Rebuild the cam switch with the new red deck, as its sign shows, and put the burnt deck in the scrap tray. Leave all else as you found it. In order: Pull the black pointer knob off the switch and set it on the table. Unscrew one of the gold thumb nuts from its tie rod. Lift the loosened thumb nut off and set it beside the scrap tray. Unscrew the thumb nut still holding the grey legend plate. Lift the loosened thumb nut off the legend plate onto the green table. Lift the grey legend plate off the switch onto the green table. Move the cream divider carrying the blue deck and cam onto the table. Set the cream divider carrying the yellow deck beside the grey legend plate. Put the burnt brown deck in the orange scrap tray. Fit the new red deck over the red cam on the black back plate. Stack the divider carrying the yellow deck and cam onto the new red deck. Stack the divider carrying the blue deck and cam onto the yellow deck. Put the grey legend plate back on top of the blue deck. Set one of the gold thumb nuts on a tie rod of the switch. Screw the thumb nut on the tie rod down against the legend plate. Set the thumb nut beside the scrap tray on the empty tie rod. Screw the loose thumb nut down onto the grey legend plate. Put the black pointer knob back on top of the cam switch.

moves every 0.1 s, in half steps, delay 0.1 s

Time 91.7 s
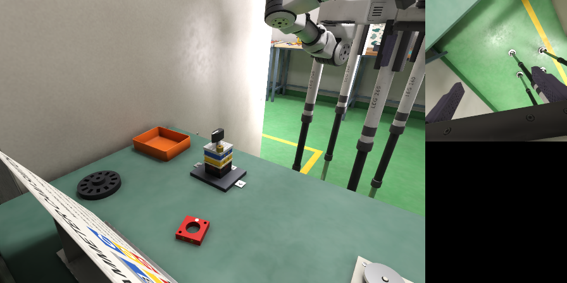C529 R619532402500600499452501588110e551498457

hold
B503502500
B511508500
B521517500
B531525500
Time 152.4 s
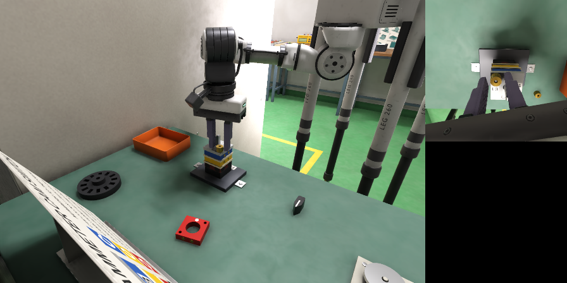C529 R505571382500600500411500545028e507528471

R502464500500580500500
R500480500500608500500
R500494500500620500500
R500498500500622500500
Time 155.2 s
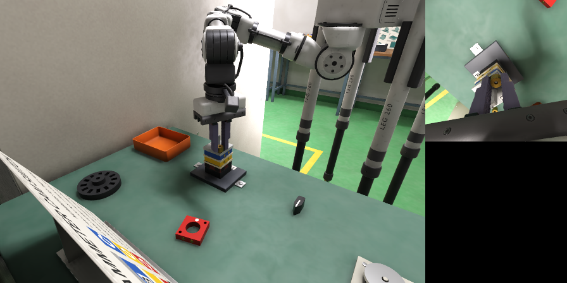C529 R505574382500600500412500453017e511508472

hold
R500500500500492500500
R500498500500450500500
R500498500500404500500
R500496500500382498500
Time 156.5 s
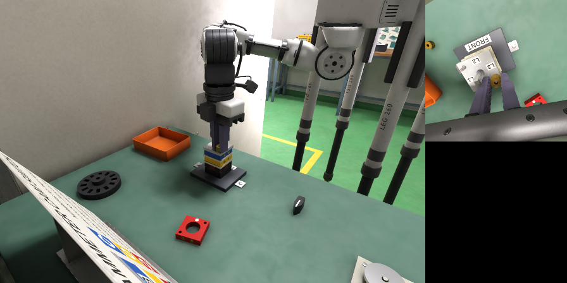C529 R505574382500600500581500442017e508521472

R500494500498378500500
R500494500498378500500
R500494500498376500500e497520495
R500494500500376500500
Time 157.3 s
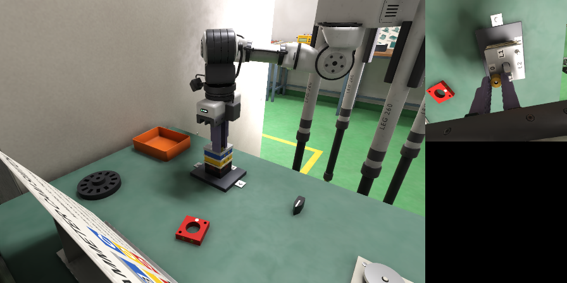C529 R505574382500600500548500588017e507527472

R500494500500378500500e501486502
R500494500500378500500
R500494500498378500500
R500494500498376500500
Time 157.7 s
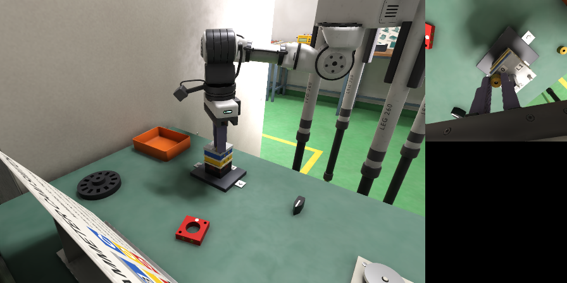C529 R505574382500600500452500588017e507528472

R500494500500386500500
R500494500500428500500
R500496500500472500500
hold
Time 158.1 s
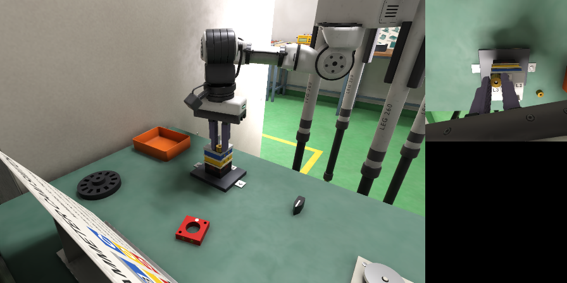C529 R505574382500600500408500540017e506529471

hold
R500496500500500500510
hold
hold
hold
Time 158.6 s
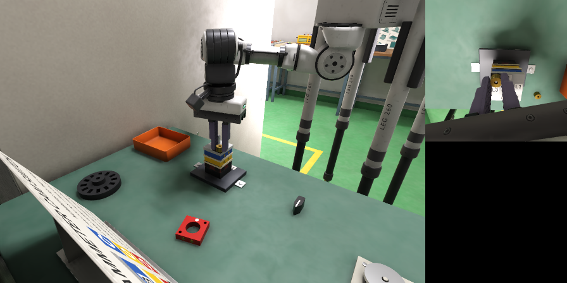C529 R505573381500600500408500539026e506529471

R500496500500504500500
R500478502500522500500
R500460502500548500500e504462501
R500464500500580500500e509434504
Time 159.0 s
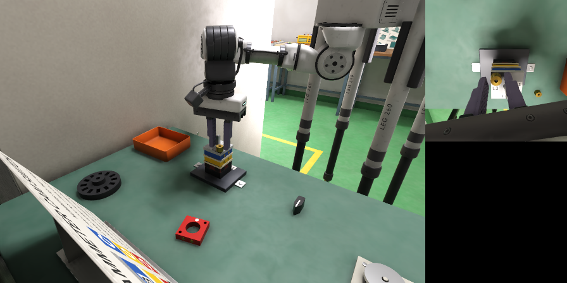C529 R505570382500600500413500549027e507525471

R500480500500606500500e511436505
R500494500500620500500
R500498500500622500500
R500500500500622500500
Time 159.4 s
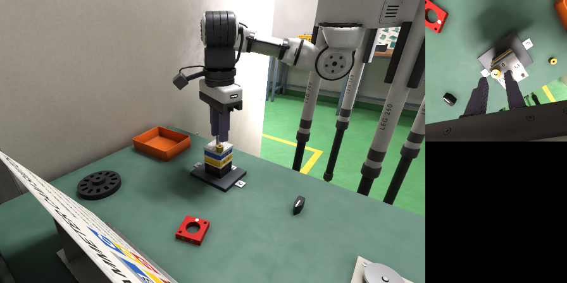C529 R505566382500600500462500592027e508516472

R502500500500622500500e506478501
R502500500500622500500e504486501
R500500500502622500500
R500500500502622500500
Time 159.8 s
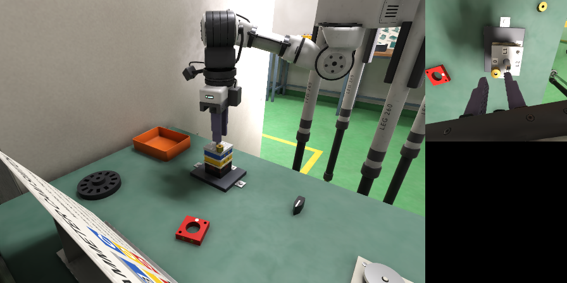C529 R505566382500600500548500588027e510512472

R500500500500622502500
R500500502500622502500
R500498500500622500500e506482499
R500500500500622500500e497508497
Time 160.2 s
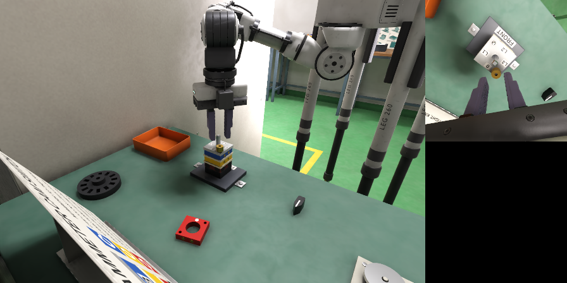C529 R505566382500600500600500506027e512504472

R500500498500622500500e496510499
R500500500500624500500e500500500
R500500500502624500500e498504500
R500500500502622500500
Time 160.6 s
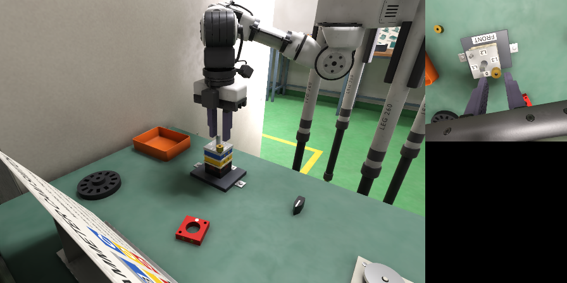C529 R505566382500600500566500425027e511506472

R500500500501622502500e500502502
R500500500501622502500
R500502500500622500500e498506500
R498506500500622500500e497510503
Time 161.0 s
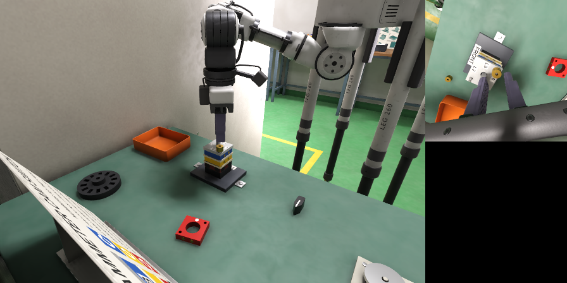C529 R505566382500600500483500401027e512505472

R500516500500618500500
R500532500502600500500
R502542500502576500473
R500532500500542500500
